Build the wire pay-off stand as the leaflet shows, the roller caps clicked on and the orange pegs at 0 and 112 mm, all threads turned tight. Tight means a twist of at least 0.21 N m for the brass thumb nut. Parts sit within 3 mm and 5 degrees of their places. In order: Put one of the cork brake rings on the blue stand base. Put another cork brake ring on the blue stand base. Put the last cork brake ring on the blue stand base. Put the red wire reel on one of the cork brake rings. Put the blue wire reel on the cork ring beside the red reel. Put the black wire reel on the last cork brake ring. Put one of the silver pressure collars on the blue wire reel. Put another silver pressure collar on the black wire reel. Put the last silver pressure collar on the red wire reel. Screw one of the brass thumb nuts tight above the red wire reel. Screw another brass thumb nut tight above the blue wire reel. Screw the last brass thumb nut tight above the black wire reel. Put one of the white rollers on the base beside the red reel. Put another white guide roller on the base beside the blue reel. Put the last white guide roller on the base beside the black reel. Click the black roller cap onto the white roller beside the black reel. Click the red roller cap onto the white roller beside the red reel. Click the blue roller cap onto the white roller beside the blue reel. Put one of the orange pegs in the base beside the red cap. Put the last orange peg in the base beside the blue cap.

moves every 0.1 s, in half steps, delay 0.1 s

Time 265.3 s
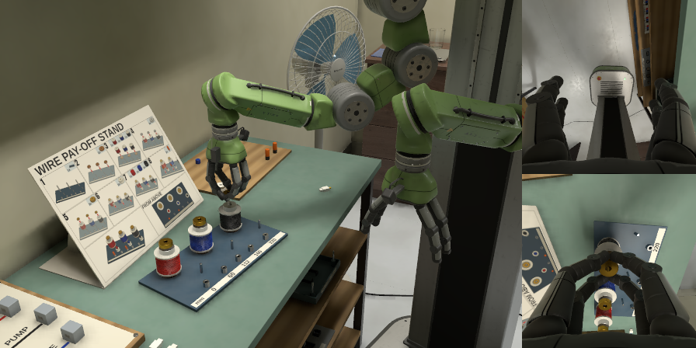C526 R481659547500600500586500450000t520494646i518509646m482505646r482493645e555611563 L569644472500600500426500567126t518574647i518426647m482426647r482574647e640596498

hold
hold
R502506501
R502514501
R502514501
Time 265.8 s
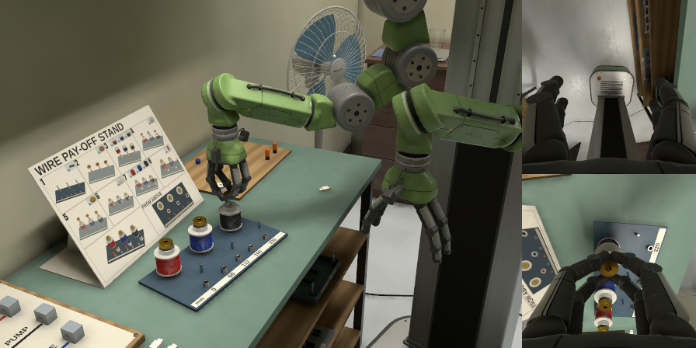C526 R481660547501600500586500450000t520494646i518509646m482505646r482493645e555611563 L569644472500600500426500567126t518574647i518426647m482426647r482574647e640596498

R502510501
R502506501
R502506501
hold
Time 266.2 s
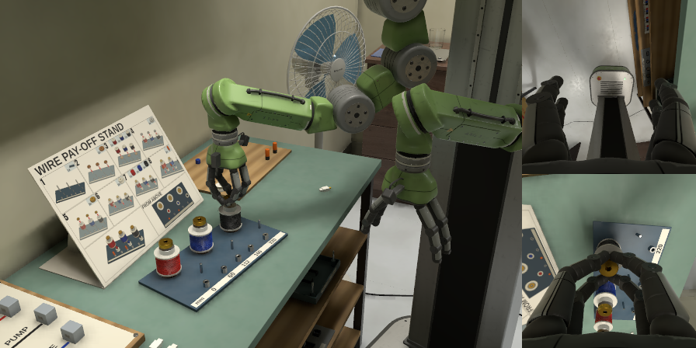C526 R481662547500600500586500450000t520495646i518509646m482506646r482493645e555613563 L569644472500600500426500567126t518574647i518426647m482426647r482574647e640596498

R504500501
hold
hold
R504500501499544502500t499509496i500486494m500486493r500515494
R504500501499588502500i500485493m500485492r500515493
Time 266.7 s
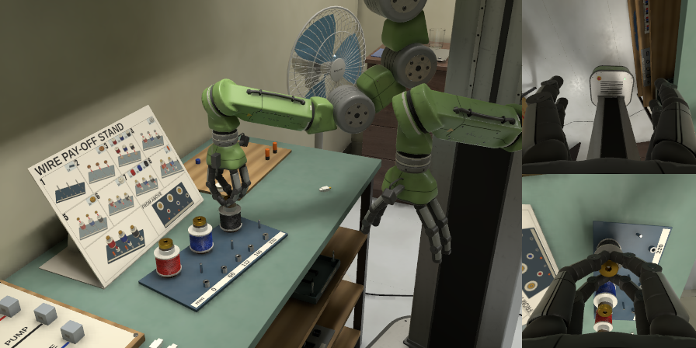C526 R481662547500600500585500447000t520495646i518508646m482506646r482493645e555613563 L569644472500600500426500567126t518574647i518426647m482426647r482574647e640596498

R504500501500606500500t499509495r500515493
R504502501500606500500
R504500501500606500500e500490500
R504500501500608500500r500515493
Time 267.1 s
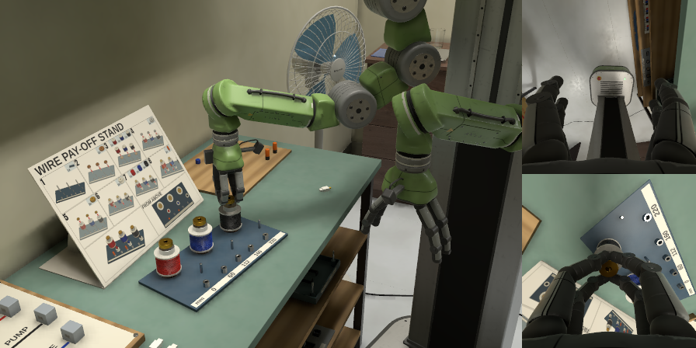C526 R481662547499600500513500401000t520495645i518508645m482505646r482494646e556609563 L569644472500600500426500567126t518574647i518426647m482426647r482574647e640596498

R504500501500608500500
R504500501500608500500
R504500501500608500500
R504500501500606500500
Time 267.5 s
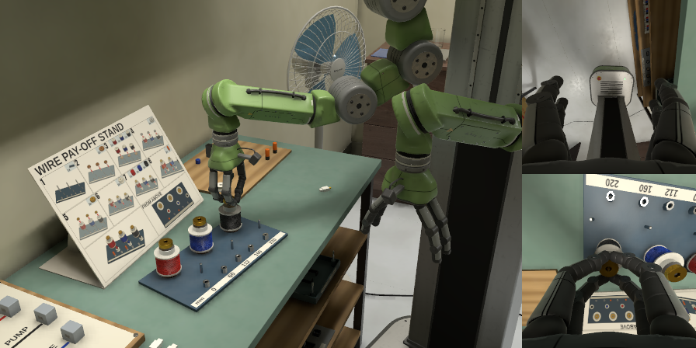C526 R481663547500600501438500422000t520495645i518508645m482506646r482494645e556606563 L569644472500600500426500567126t518574647i518426647m482426647r482574647e640596498

R504500499500606500500
R504500499500608500500e502490501
R504500499500608500500
R504500499500606500500
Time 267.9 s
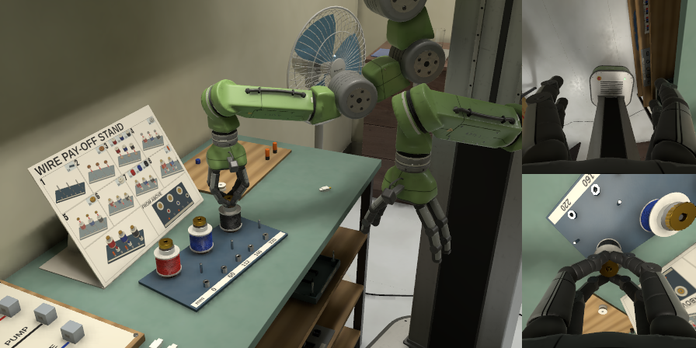C526 R481663547500600501402501480000t520495645i518508645m482506646r482494645e556604563 L569644472500600500426500567126t518574647i518426647m482426647r482574647e640596498

R504500499499606502500
R504500499499606502500
R504500499498606499500
R504500499498608499500
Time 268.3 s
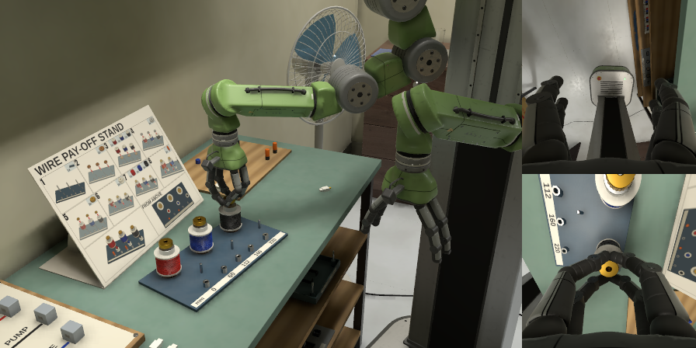C526 R481663547501600500423500564000t520495645i518508645m482506646r482494645e556599563 L569644472500600500426500567126t518574647i518426647m482426647r482574647e640596498

R504500499500608500500e502500501 Le500498500
R504500499500606500500
R504500499500606500500e500498500
R504500499500598500500e500504500
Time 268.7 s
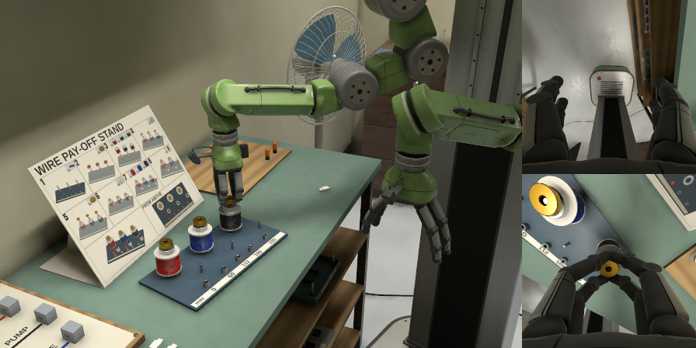C526 R481663547500600499492501600000t520495645i518508645m482506646r482494645e556598564 L569644472500600500426500567126t518574647i518426647m482426647r482574647e640596498

R503500499500562500500
R503500499500524500500
hold
hold
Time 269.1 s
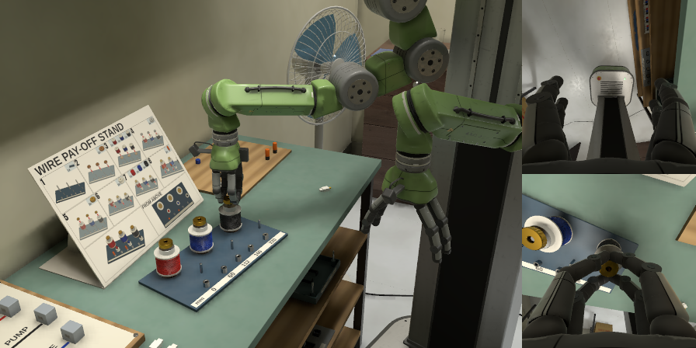C526 R481663547500600499520501598000t520495645i518508645m482506646r482494645e556599564 L569644472500600500426500567126t518574647i518426647m482426647r482574647e640596498

R503500499500498500500t499509496m500485493
Rt499504498i500491496m500490496r500509496
R503500499500498500500t499496500i500500499m500502499r500498499
R503500499500490500500t499490501i500507501m500509500r500491501
R503500499500456500500t499489501i500508501m500510500r500490501
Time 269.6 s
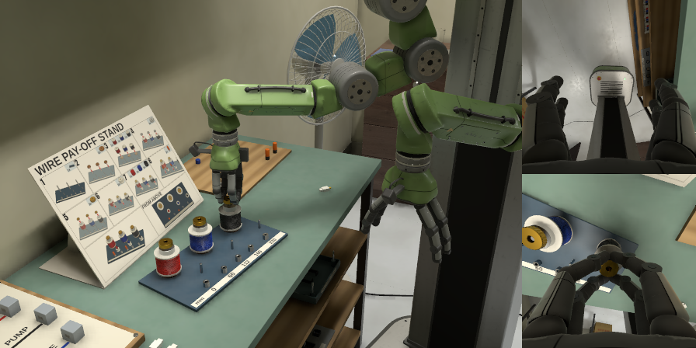C526 R481663547501600500519500598000t520493645i518509645m482507646r482493645e556599563 L569644472500600500426500567126t518574647i518426647m482426647r482574647e640596498

R503500499499418502500t499490502i500507502m500511502r500490502e502520501 Le500498500
R502498501499398502500t499496501i500505501m500506501
R502496501500394500500t499500500i500501500m500501500r500499500
R502496501500394500500t500502500m500499500
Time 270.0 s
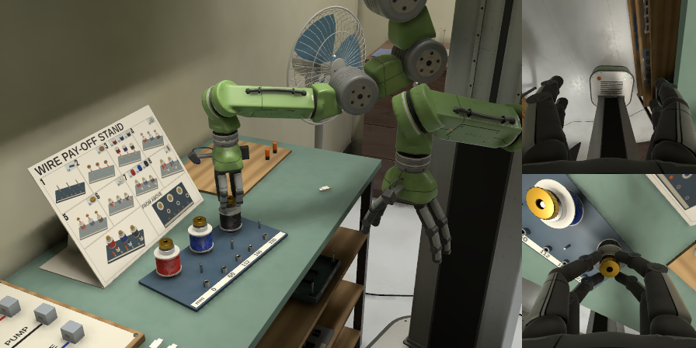C526 R481663547500600500468500595019t518482647i518517647m482517647r482483647e557602563 L569644472500600500426500567126t518574647i518426647m482426647r482574647e640596498

R502498501500394500500
R502498501500396500500i500499500
R502498501500396500500
R502498501500394500500e500522500 Le500498500
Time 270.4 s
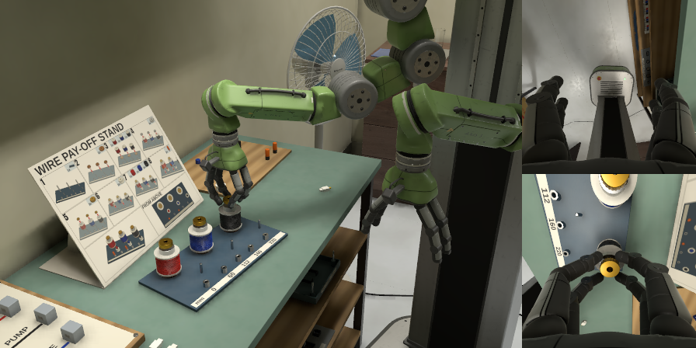C526 R481663547500600500407500535016t518484647i518517647m482516647r482484646e556605563 L569644472500600500426500567126t518574647i518426647m482426647r482574647e640596498

R504498501500394500500
R502498501500394500500
R502500501500394500500
R502498501500396500500
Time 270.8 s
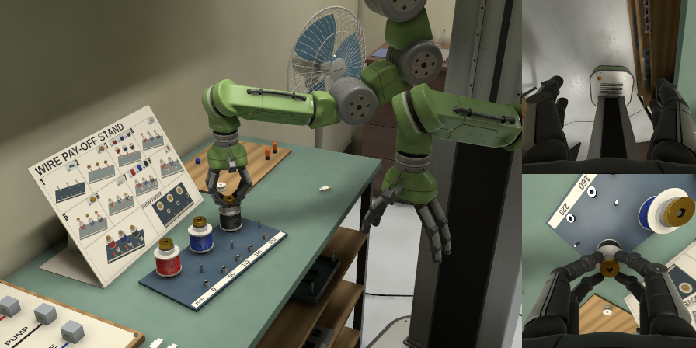C526 R481663547500600501409500458016t518484647i518516647m482516647r482484646e556609563 L569644472500600500426500567126t518574647i518426647m482426647r482574647e640595498

R502498501500396500500
R502498501500394500500
R502498501500394500500
R502498501500394500500
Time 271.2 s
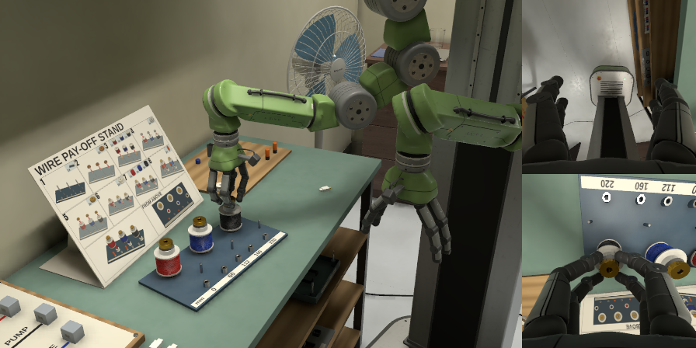C526 R481663547500600500457500410016t518484647i518516647m482516647r482484646e556611563 L569644472500600500426500567126t518574647i518426647m482426647r482574647e640595498

R504498501500394500500e496520499 Le502500501
R504498501500394500500
R502498501500394500500
R502498501500396500500
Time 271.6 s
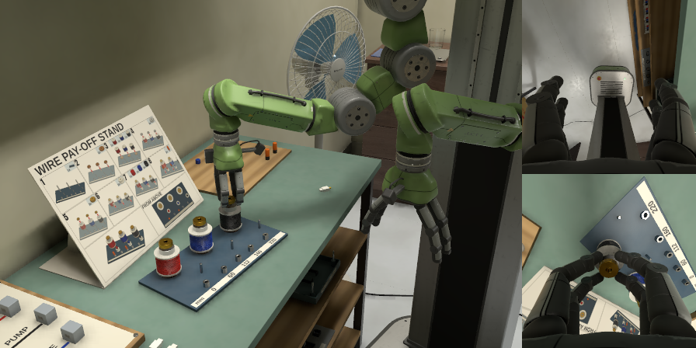C526 R481663547500600500534500406016t518484647i518516647m482516647r482484646e556614563 L569644472500600500426500567126t518574647i518426647m482426647r482574647e640595498

R502498501500396500500
R502498501500394500500
R502498501500394500500
R503498499500396500500
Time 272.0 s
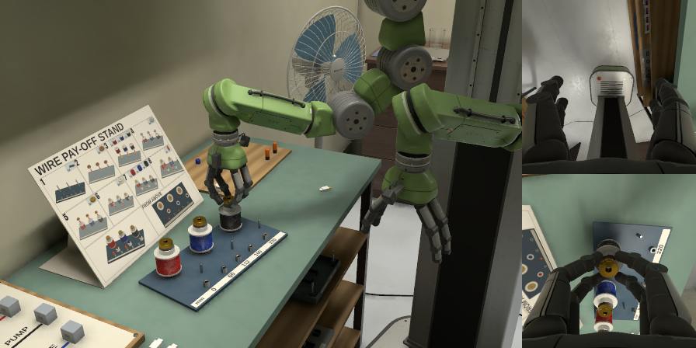C526 R481662547500600500595500468016t518484647i518516647m482516647r482484646e555617563 L569644472500600500426500567126t518574647i518426647m482426647r482574647e640595498

R503496499499394502500
R504498501499394502500
R504498501500402500500
R502498501500438500500
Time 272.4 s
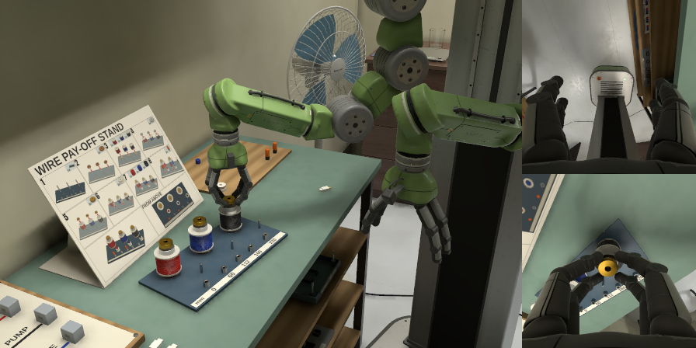C526 R481662547500600499594500535016t518484647i518516647m482516647r482484646e555619563 L569644472500600500426500567126t518574647i518426647m482426647r482574647e640595498

hold
hold
R503498499500500500500
Rt500504500i500497500m500497500r500502500
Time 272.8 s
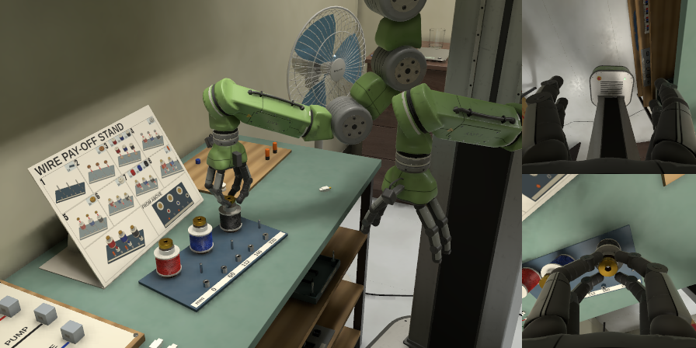C526 R481662547500600499580500560016t518484647i518516647m482516647r482484646e554620563 L569644472500600500426500567126t518574647i518426647m482426647r482574647e640595498

R502498501t500506500i500495500m500495500r500505500
Rt500506500i500495500m500495500
Rt500500499i500494500m500495500r500505500
Rt500499499i500494500m500495500r500505500
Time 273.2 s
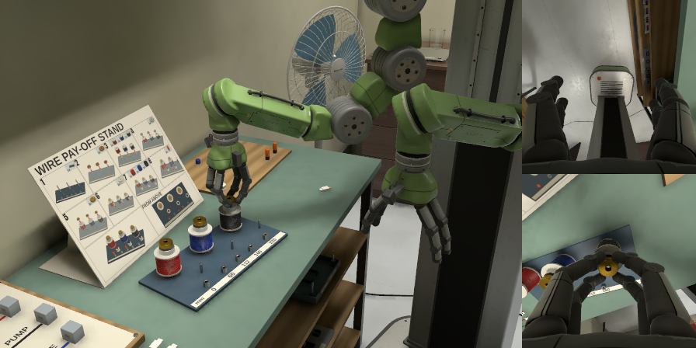C526 R481662547500600499580500560007t518489647i518512647m482512647r482488647e554620563 L569644472500600500426500567126t518574647i518426647m482426647r482574647e640595498

Ri500494500m500495500r500505500
Ri500494500m500494500r500505500
Ri500495499m500499499r500506499
Rt500503499i500494497m500495497r500506497
Rt500508497i500488494m500490495r500512494
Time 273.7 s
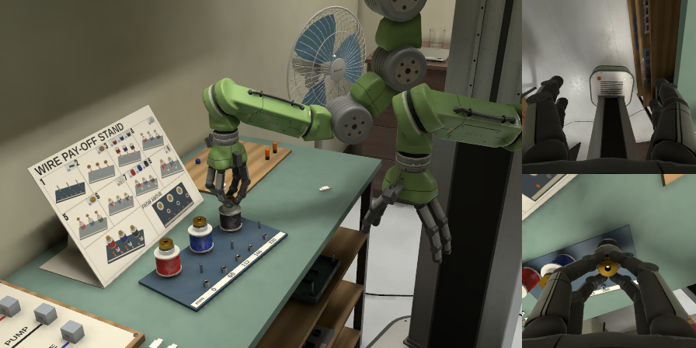C526 R481662548500600499580500560005t519487646i518508648m482508647r482490648e554620563 L569644472500600500426500567126t518574647i518426647m482426647r482574647e640595498

Rt500512495i500483490m500484492r500517491
Ri500483491
R502496501500508500500i500483491m500485493r500517492
R503496499500542500500m500485493
